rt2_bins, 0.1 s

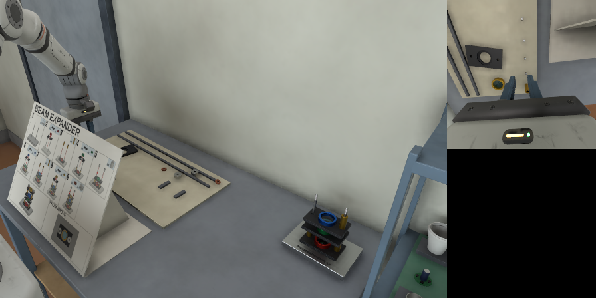R 538 437 87, -1 -1 -100, -100 1 1, 26. Base. Camera 93 -557 629, 65 57 -51, 66 -75 0

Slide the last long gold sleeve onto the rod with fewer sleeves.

0 125 140 124 128 128 128 195 128 128 128
